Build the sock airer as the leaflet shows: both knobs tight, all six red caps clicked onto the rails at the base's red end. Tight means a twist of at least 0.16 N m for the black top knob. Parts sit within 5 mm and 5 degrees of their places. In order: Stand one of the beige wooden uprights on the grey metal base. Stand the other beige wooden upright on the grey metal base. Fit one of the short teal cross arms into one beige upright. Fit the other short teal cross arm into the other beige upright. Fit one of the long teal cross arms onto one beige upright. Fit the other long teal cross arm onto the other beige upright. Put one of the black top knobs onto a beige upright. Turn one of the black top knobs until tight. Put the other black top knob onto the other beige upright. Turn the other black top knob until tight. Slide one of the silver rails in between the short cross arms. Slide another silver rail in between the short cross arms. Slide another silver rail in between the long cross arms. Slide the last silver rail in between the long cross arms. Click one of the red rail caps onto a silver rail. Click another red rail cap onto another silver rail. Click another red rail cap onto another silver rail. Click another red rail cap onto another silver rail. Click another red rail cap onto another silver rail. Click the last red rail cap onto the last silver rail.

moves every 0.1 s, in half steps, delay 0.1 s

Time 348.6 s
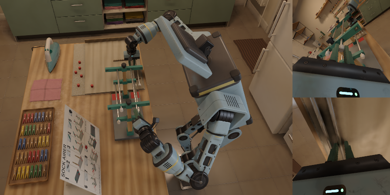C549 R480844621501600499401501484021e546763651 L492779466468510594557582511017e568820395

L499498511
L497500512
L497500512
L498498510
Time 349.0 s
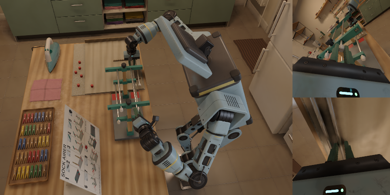C549 R480844621501600499401501484021e546763651 L491779469469510594557582510017e566820396

L499498511
L499500513
L499500513500502500500
L497500512
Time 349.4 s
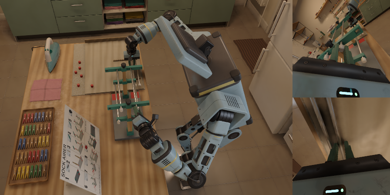C549 R480844621501600499401501484021e546763651 L491778471469510594557582510017e565820397

L498498510
L499498511
L500500509
hold
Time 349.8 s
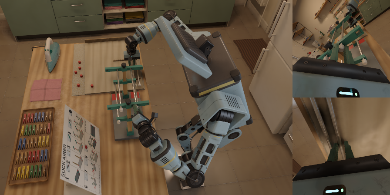C549 R479844621501600499401501484021e546763651 L490778473469510595557582510017e564820398

hold
hold
R500500500500500500479 L500498500500500500521
hold
hold
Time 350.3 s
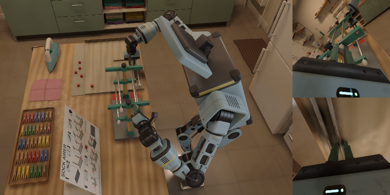C549 R480844621501600499401501484011e546763651 L490778474469510595557582510022e563820398

hold
hold
hold
R500474500 L506498478
R498442499 L511494452
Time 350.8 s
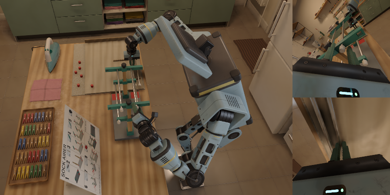C549 R480844621501600499401501484009e546763651 L490778474469510595557582510038e563820398

R499410497501500503500 L506486426500498500500
R500390496500500504500 L493476411498498499500
R498378495499500506500 L474464404496498498500
R497376492498500508500 L458458406496496500500
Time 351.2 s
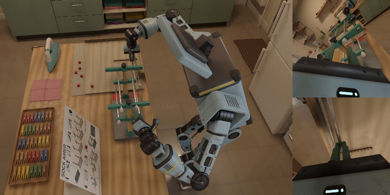C549 R479826620498600500401498484009e550760652 L491775459468511594557582510038e567817392

R497376492498500508500 L451456405496494500500
R498374490498500508500 L453456406496494500500
R496376485498500508500 L456458414496496500500
R495378478498500510500e484468492 L461462422496496500500e477472494
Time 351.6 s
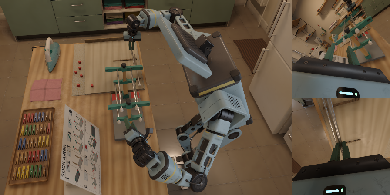C549 R479799619492600499402492484009e552757653 L482766439465513593556582509038e561807387

R492384459497500512500 L469472439e473466492
R491392439499500513500 L478482461498498499500e484474492
R490414416499500513500 L490490480
R488434397498500514500
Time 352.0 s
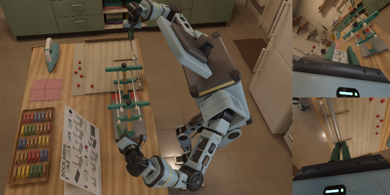C549 R477774610483599497403483484009e547750650 L475760426464515592556582509038e555799385

R486458381496500514500
R486478377496500514500e448458460
R488492373497500512500e446458455
R488496373497500512500e441462446
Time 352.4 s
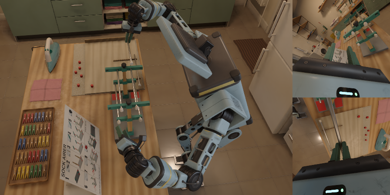C549 R475764586473596496405473485009e536741643 L475759425463515592556582509038e555798384

R486500372497500512500e438466438
R486500372497500512500e441464433
R487500375497500512500
R487500375499500513500
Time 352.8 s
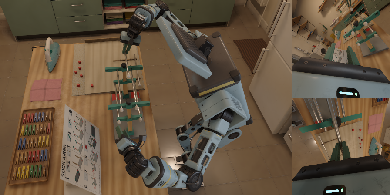C549 R472763559465594495408465485009e523733630 L475759425463515592556582509038e555798384

R487502375499500513500
R486498372497500512500e453470401
R486498372497500512500e460472396
R488498373498500514500e466476392
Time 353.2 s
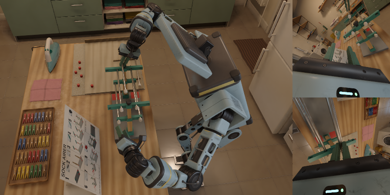C549 R470764531457590494411457486009e511726610 L475759425463515592556582509038e555798384

R487498375498500514500e473482391
R486498377497498512500e481486388
R486500381497498512500
R489498391497500512500
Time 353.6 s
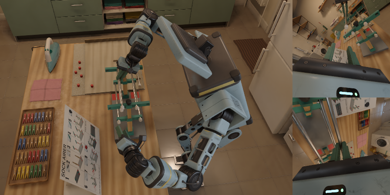C549 R467764504450586492415449487009e505722585 L475759425463515592556582509038e555799384

R491498414498500510500
R492498441499500506500
R495498473
R497500492
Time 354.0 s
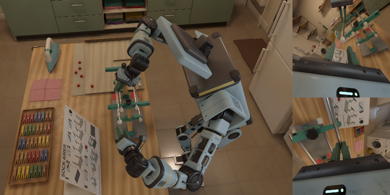C549 R466763485444583491418444487009e504722567 L475759425463515592556582509038e555799384

hold
R499500502
hold
hold
hold
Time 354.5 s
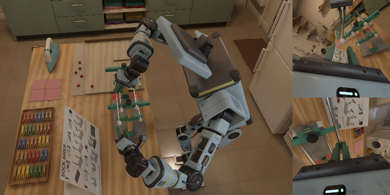C549 R465763484444582491419443487009e504722566 L475759425463515592556582509038e555799384

hold
L492504523
L486506544
L485508551503500499500
L487506542
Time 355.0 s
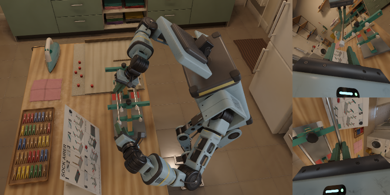C549 R465763484444582491419443488009e504722566 L473760431463515592557582509038e554800386

L491506524
hold
hold
L502500501
hold
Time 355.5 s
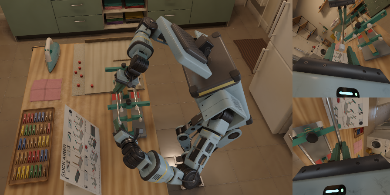C549 R465763484444582491419443487009e504722566 L471761435463514592557582510038e552801388

L500500500500500500462
hold
hold
hold
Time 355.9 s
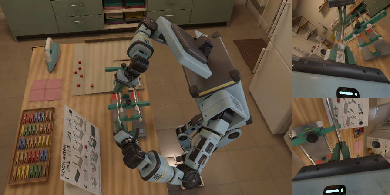C549 R465763484444582491419443488009e504722566 L472761435463514592557582510017e552801388

hold
hold
R500500500500500500514
R500500500500500500512
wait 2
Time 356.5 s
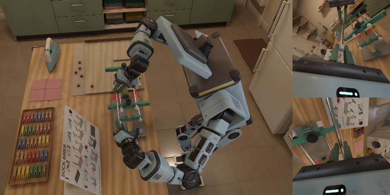C549 R465763484444582491419443488021e504722566 L472761435463514592557582510017e552801388

R507488503 L502500486
R522468510 L505500460
R528462535 L510502430
R522474576 L514504403
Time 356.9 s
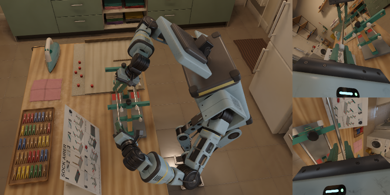C549 R467760485444582491419443488021e505720567 L472761432463514592557582510017e553800387

R515488610501500498500e509492610 L515504386
R514496623500500496500e514500619 L516504380
R515500626502500492500e520510619 L514508379
R515502626502500490500e526518616 L511518380
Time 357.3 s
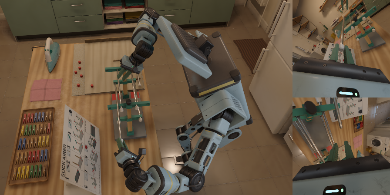C549 R471756506444583491418444487021e507718587 L475762408463514592557582510017e557795382

R515502626503500488500e531524614 L501538403
R515502626501500487500e540526609 L484562440
R513512625502500486500 L475572473
R513522625502500486500 L477562492
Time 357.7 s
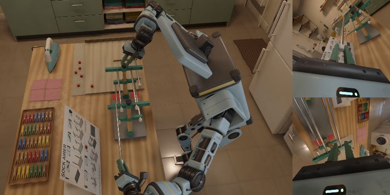C549 R474757532451587492414450487021e514723612 L476770388463514592556582510017e555789380

R514532621502500486500 L485540500
R516544618503500484500
R516556613506500483500e558552575
R514568603503500484500e560550565
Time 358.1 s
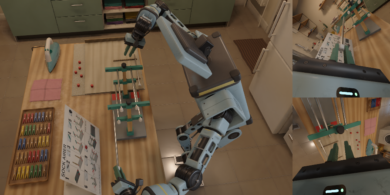C549 R477763559460591493410460486021e525734632 L472780387463514592557582510017e552790382

R512578598503502484500
R513586592503502484500
R512592589504500482500
R512592585503500484500
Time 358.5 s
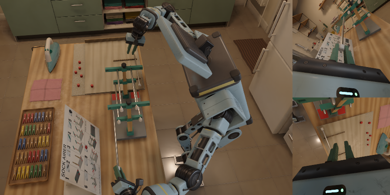C549 R480780580471596495405471486021e538746645 L472779387463514592557582510017e553790382

R512592583503500484500 L500500500
R512594583503500484500
R512594585503500484500
R512592585503500484500
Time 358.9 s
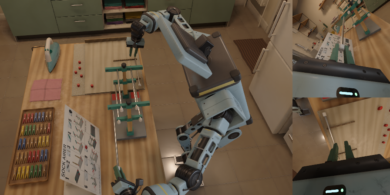C549 R482800598484599497403483485021e549756651 L472779387463514592557582510017e553790382

R511590582505500485500
R511584576504500486500
R509570566503500488500
R506552549502502492500
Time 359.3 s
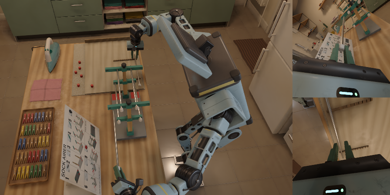C549 R485819616495600499401495484021e555760654 L472780387463515592557582510017e553790382

R504532528500502496500
R503514512501500498500
L500500500
hold
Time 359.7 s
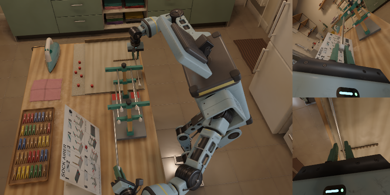C549 R486827623500600500401500485021e556761654 L472779387463515592557582510017e553790382

hold
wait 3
L497500501
L494498504
L491498505
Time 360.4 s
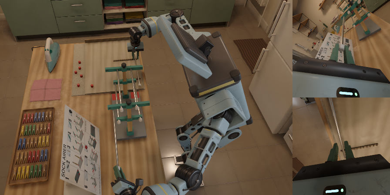C549 R486827623500600500401500485021e556761654 L472780387463514592557582510017e552790382

L489498504
L489498504
L490498507498500499500
L490498507
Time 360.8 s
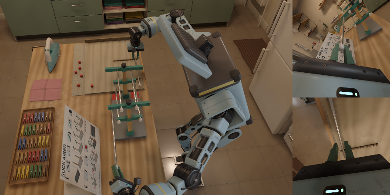C549 R486827623500600500401500485021e556761654 L470779388463515592557582510017e551789382

L490496507
L492498507
L496500509
L498500510
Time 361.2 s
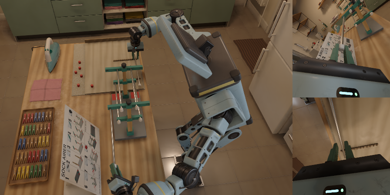C549 R486827623500600500401500485021e556761654 L468779390463516592557582509017e549788383

L499500511
L499500511
L499500511
L499498513
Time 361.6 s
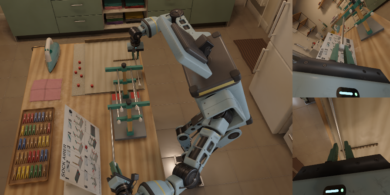C549 R486827623500600500401500485021e556761654 L468779392463516592557582509017e550790383

L499498513
L498500508500500500500
L500500504
hold
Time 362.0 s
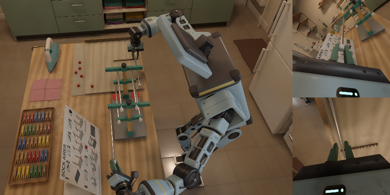C549 R486827623500600500401500485021e556761654 L467779394463516592557582509017e550791384

L500500500
hold
R502510501 L497500512
R504530500 L494502532
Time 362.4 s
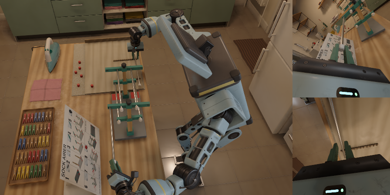C549 R486827623500600500401500485021e556761654 L467779395463516592557582509017e550791384

R506548501 L488502559
R509558500 L483504580500502500500
R509562500498502499500 L481504595499504502500
R506564501 L481504604
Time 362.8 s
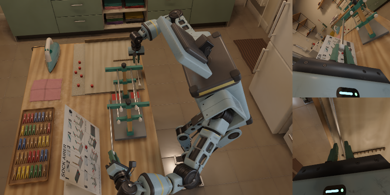C549 R488838623500600500401500485021e556762654 L464779408464515592557582509017e551796386

R502558501500500500500 L483502609500504500500e485534533
R500546500e485500495 L483500609e481530537
R500536500 L483500609500504500500
R502538501 L479500612
